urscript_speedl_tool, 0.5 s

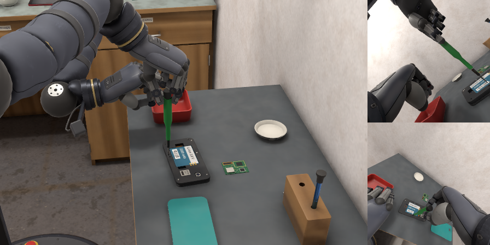R -34 457 768, -1 100 1, 99 1 10, 3, tips 15 35 125, 15 61 125, 7 45 62, -10 43 56, -22 42 51. L -41 525 882, 80 54 26, -55 83 -1, 0, tips 21 -44 80, 18 -46 124, 6 -43 74, -10 -40 66, -22 -39 59. Base. Camera 1489, 0 56 83, 100 1 0

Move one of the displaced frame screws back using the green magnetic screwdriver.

speedl(in_tool([0.002, 0.003, 0.000, 0.00, 0.00, 0.00]), a=5) # right
rq_move(255) # right
set_thumb([0.000, 0.000, 0.000]) # right
set_index([0.000, 0.000, 0.000]) # right
set_middle([0.000, 0.000, 0.000]) # right
set_ring([0.000, 0.000, 0.000]) # right
set_little([0.000, 0.000, 0.000]) # right
speedl(in_tool([0.000, 0.000, 0.000, 0.00, 0.00, 0.00]), a=5) # left
rq_move(255) # left
set_thumb([0.000, 0.000, 0.000]) # left
set_index([0.000, 0.000, 0.000]) # left
set_middle([0.000, 0.000, 0.000]) # left
set_ring([0.000, 0.000, 0.000]) # left
set_little([0.000, 0.000, 0.000]) # left
set_base([0.000, 0.000, 0.000])
